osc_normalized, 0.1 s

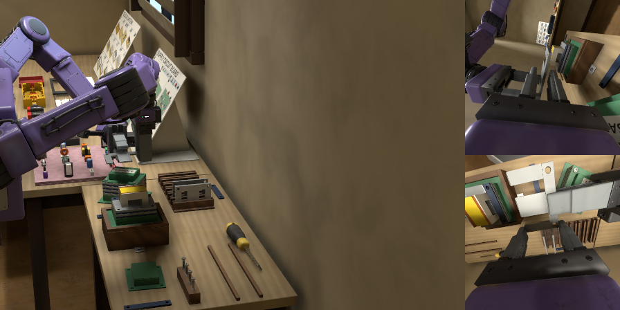R 433 148 937, 0 0 -100, 1 100 0, 63. L 384 178 928, -1 -100 0, 0 0 -100, 24. Base. Camera 120 -1618 1591, 28 90 -35, 96 -29 2

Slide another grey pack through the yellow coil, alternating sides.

[-0.001, -0.115, -0.070, 0.000, 0.000, 0.000, -0.13, 0.009, 0.071, 0.004, 0.098, -0.006, 0.000, 0.49, 0.000, 0.000, 0.000]
